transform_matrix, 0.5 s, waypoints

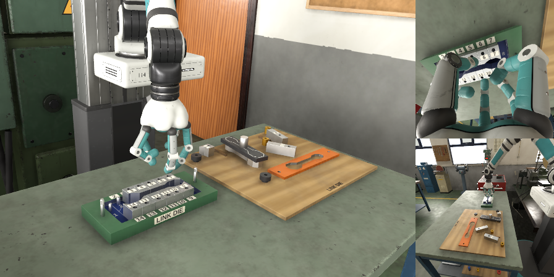R 539 -232 96, 2 0 -100, 95 31 2, 33, tips 0 -33 147, 26 -8 108, 12 17 147, -12 17 146, -25 -9 108. Base. Camera 1150 -684 457, -68 64 -36, 67 74 6
matrix: -0.314 0.949 0.021 0.539 0.949 0.314 0.005 -0.232 -0.002 0.021 -1.000 0.096; gripper: 0.033; thumb: 0.000 -0.033 0.147; index: 0.026 -0.008 0.108; middle: 0.012 0.017 0.147; ring: -0.012 0.017 0.146; little: -0.025 -0.009 0.108
base: 0.000 0.000 0.000

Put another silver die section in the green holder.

matrix: -0.848 0.530 0.003 0.476 0.530 0.848 0.005 -0.108 0.000 0.006 -1.000 0.096; gripper: 0.034; index: 0.026 -0.008 0.109; middle: 0.012 0.016 0.147
